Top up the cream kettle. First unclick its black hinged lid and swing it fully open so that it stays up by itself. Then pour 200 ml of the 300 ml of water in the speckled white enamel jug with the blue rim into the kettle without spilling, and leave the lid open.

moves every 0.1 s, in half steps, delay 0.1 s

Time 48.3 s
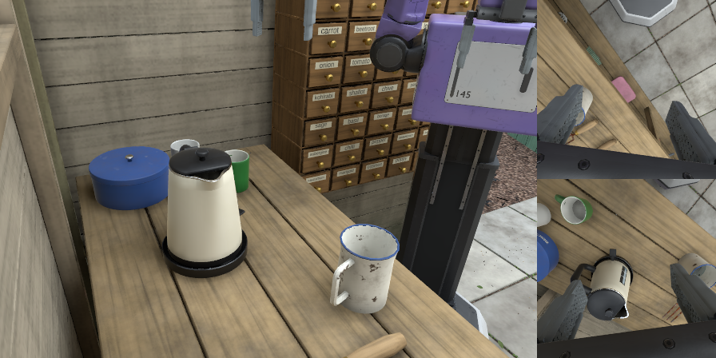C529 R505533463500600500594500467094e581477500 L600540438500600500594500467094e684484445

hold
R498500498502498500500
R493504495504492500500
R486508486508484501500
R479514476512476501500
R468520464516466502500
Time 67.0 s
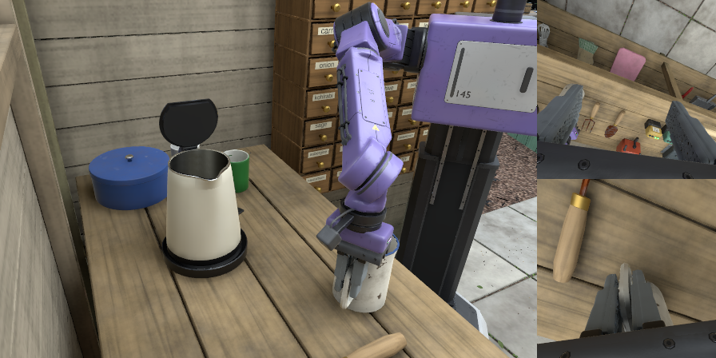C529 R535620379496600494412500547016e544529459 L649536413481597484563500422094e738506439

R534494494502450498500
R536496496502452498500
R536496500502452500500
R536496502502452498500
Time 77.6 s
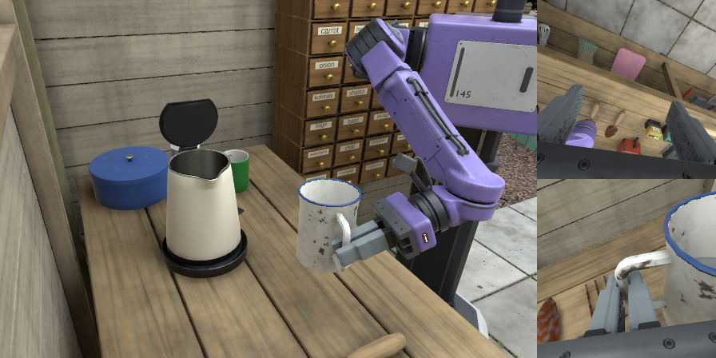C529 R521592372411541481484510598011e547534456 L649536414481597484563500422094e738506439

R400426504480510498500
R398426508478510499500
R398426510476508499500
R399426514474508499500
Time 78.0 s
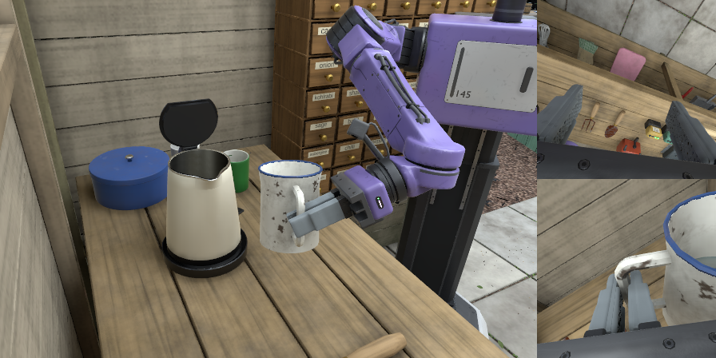C529 R503579373410539481490525596011e538530462 L649536413481597484563500422094e738506439

R399428518474510499500
R400430524472510499500
R401430528470510500500
R403432536466508500500e447494559
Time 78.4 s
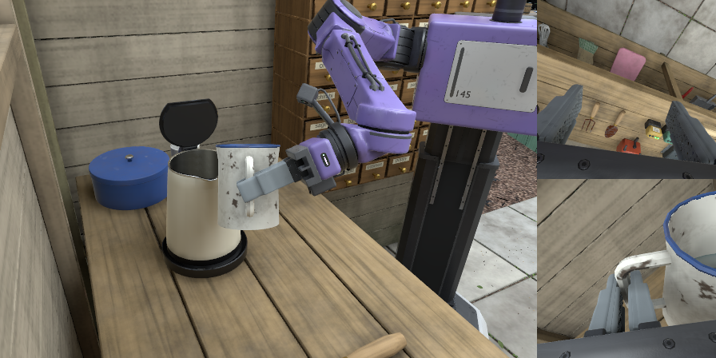C529 R485567376410537478496542591011e529527470 L649536414481597484563500422094e738506439

R406432543464506500500
R418442552464506500500
R430450557466504500500
R452462554472504501500
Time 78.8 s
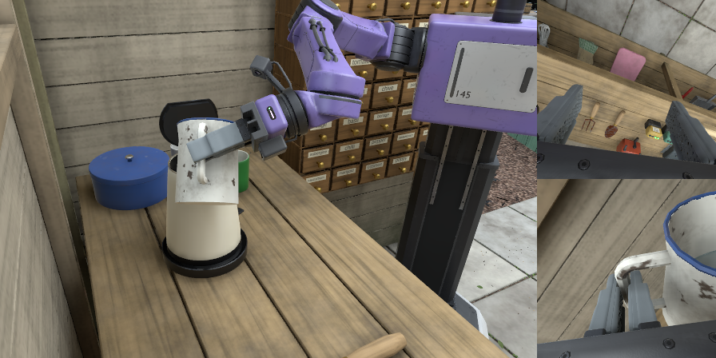C529 R469557383409532474499562578011e520526482 L649536414481597484563500422094e738506439

R471474544478502501500
R489486527
R497492512
hold
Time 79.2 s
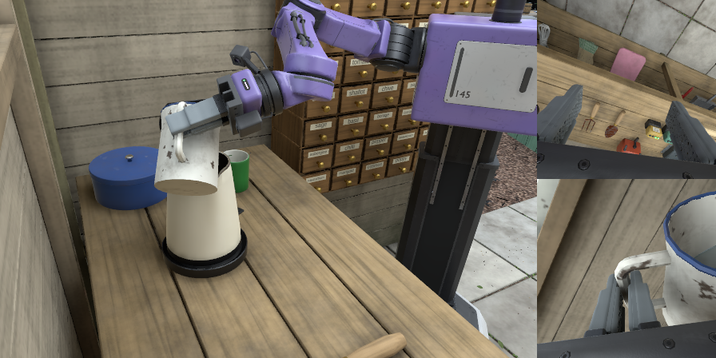C529 R463553390409528471500572570011e516526489 L649536414481597484563500422094e738506439

hold
hold
hold
hold
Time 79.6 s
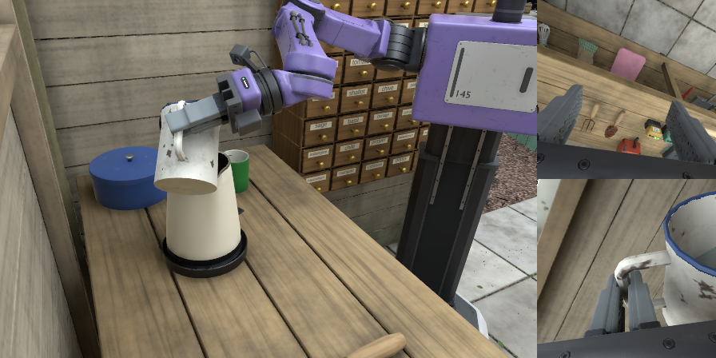C529 R463553390409528471500572570011e516526489 L649536414481597484563500422094e738506439

hold
R504496504
hold
hold
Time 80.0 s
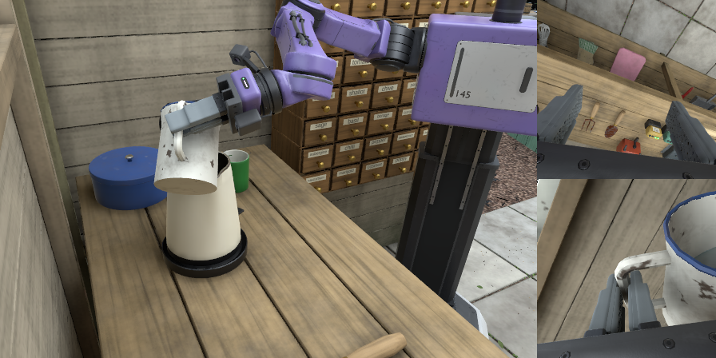C529 R463553390409528471500572570011e516526490 L649536414481597484563500422094e738506439

hold
R501492512484500500500
R502486520470500500500
R502482530458500501500
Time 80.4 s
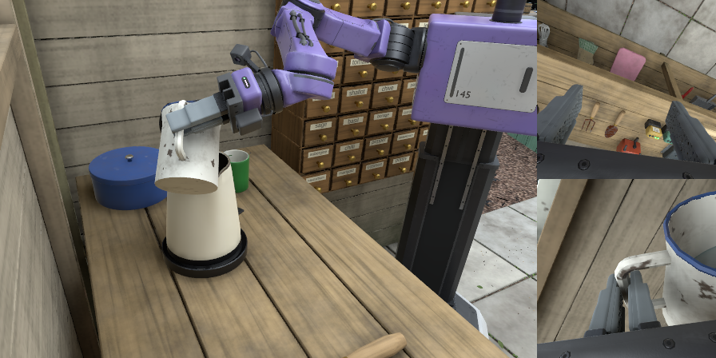C529 R464553391409527470500575566011e514527492 L649536413481597484563500422094e738506439

R500480534458500501500
R500482534462500500500
R502484530466500500500
R503488526474500501500
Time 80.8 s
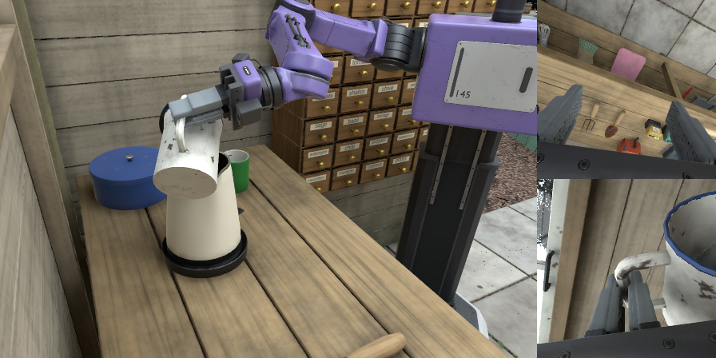C529 R463550397409518464500589545011e510529501 L649536414481597484563500422094e738506439

R503490522478500501500
R502492520482500502500
R502492516484500500500
R500494514488502501500
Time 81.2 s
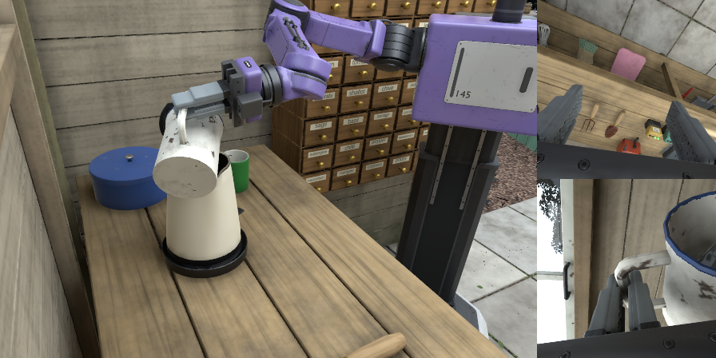C529 R464549400409512461500595531011e509531505 L649536414481597484563500422094e738506439

R501494512490500501500
R501494510492500501500
R501494510492500499500
R501494510492500501500
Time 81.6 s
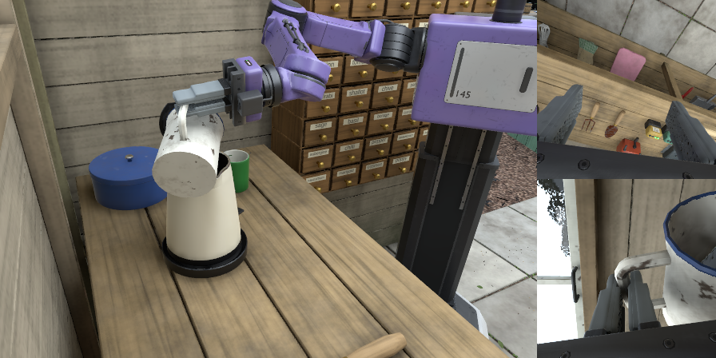C529 R463548402409510461500597525011e508532507 L649536414481597484563500422094e738506439

R503496510492500501500
R503496508494500501500
R501496506494500501500
hold
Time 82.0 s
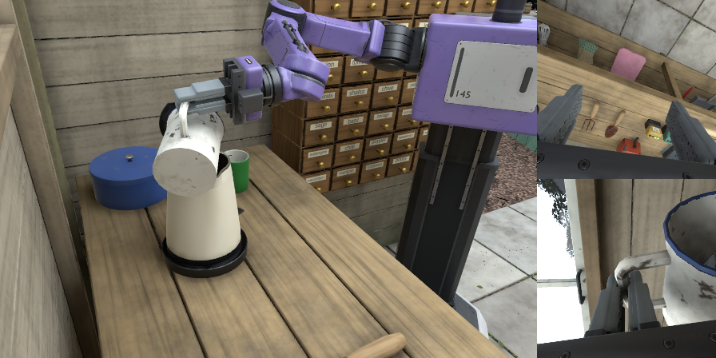C529 R464548403409509460500598521011e508532509 L649536414481597484563500422094e738506439

R500498502500500500500
R503502488514500500500
R503504471528500501500
R503508459540500501500
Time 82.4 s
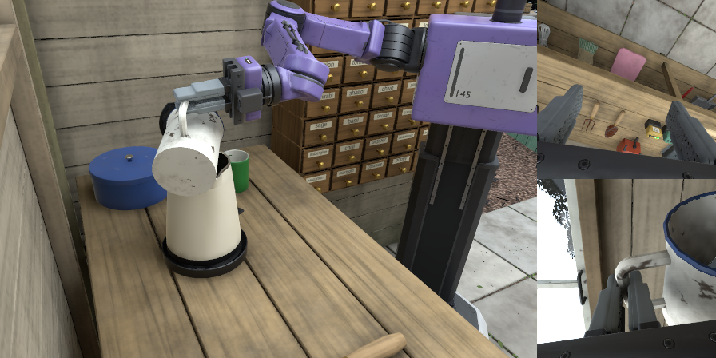C529 R463548403409510461500597524011e508531506 L649536414481597484563500422094e738506439

R503510457544500501500
R503512459544500501500
R502512466544500501500
R502512470544500499500
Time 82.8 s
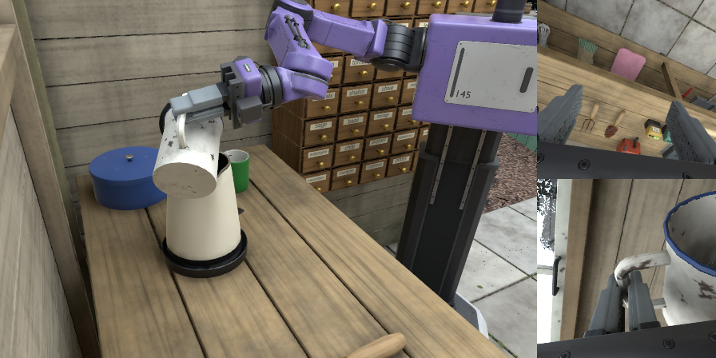C529 R463550395408520465500587549011e512528497 L649536413481597484563500422094e738506439

R503512471544500499500
R508510469536500500500
R518512464530498500500
R535520456530498500500
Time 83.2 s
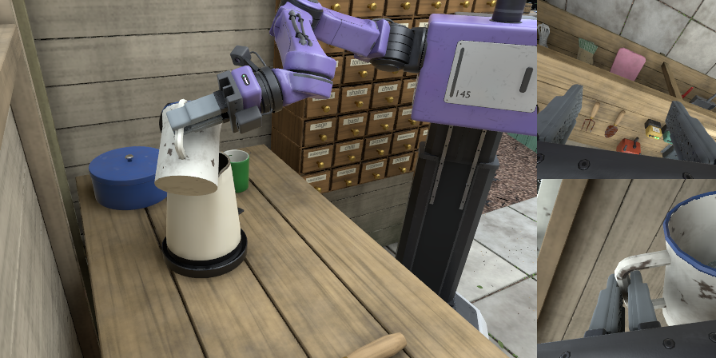C529 R464553390409528471501572569011e517526488 L649536414481597484563500422094e738506439

R552530450534496502500
R572542447538496502500
R589552451538494502500
R598558458538492502500
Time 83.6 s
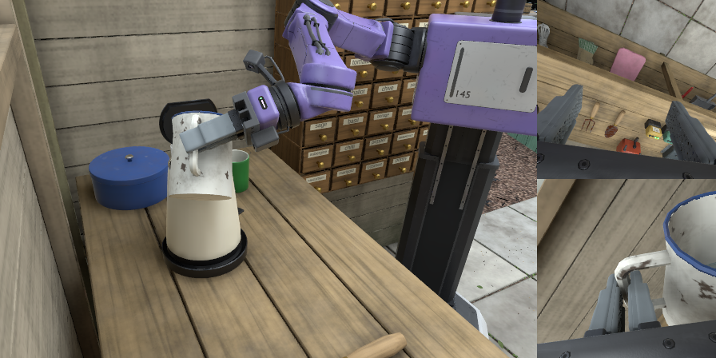C529 R473559381409534476499556583011e525526475 L649536414481597484563500422094e738506439

R603562468536492502500
R602564476534490502500
R603564482532492502500
R603566486530490502500
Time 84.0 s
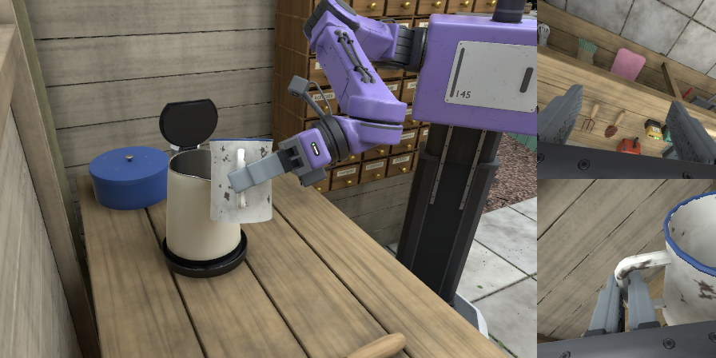C529 R491570375410538479494537593011e533528466 L649536414481597484563500422094e738506439

R605566488529490503500
R604568492527490503500
R602568498527492505500
R601568500525492505500
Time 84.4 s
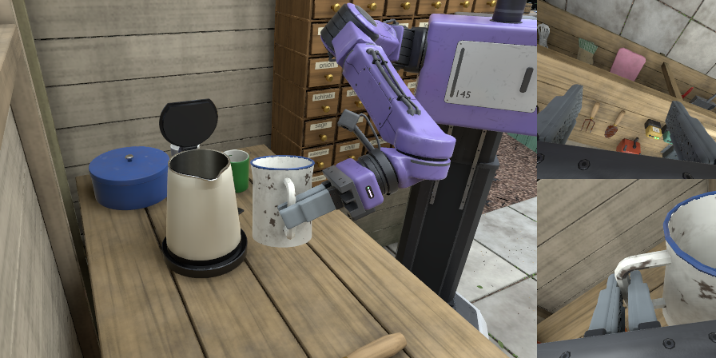C529 R509583373410540481488521597011e542532459 L649536414481597484563500422094e738506439

R601570502523490503500
R601570504521490504500
R600574508519490504500
R598574511517490504500
